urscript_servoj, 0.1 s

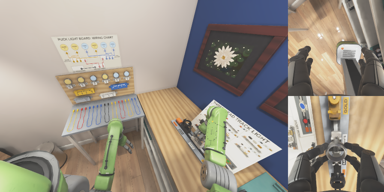R joints 13 12 48 52 123 144 -12, 566 -306 127, 0 0 -100, -54 84 0, 38, tips 19 -26 146, 18 28 146, -18 28 145, -18 -26 146. L joints 8 -27 49 94 67 -156 148, 390 243 78, 0 0 -100, 0 -100 0, 126, tips 18 74 147, 18 -74 147, -18 -74 147, -18 74 147. Torso joints 775. Base. Camera 117 18 794, 77 17 -62, 22 -98 0
servoj([0.2219, 0.2076, 0.8338, 0.8995, 2.1457, 2.5198, -0.2172]) # right
rq_move(179) # right
set_thumb([0.019, -0.026, 0.146]) # right
set_index([0.018, 0.028, 0.146]) # right
set_middle([-0.018, 0.028, 0.145]) # right
set_ring([-0.018, -0.026, 0.146]) # right
servoj([0.1463, -0.4644, 0.8499, 1.6396, 1.1694, -2.7257, 2.5913]) # left
rq_move(0) # left
set_thumb([0.018, 0.074, 0.147]) # left
set_index([0.018, -0.074, 0.147]) # left
set_middle([-0.018, -0.074, 0.147]) # left
set_ring([-0.018, 0.074, 0.147]) # left
set_torso([0.775])
set_base([0.000, 0.000, 0.0000])

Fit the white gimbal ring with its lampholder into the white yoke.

servoj([0.2214, 0.2231, 0.7716, 0.9146, 2.1886, 2.4638, -0.1745]) # right
rq_move(210) # right
set_thumb([0.018, 0.006, 0.131]) # right
set_index([0.020, -0.018, 0.120]) # right
set_middle([-0.016, -0.018, 0.122]) # right
set_ring([-0.016, 0.018, 0.123]) # right
servoj([0.1430, -0.4564, 0.8491, 1.6300, 1.1682, -2.7257, 2.5940]) # left
set_base([0.000, 0.000, -0.0002])
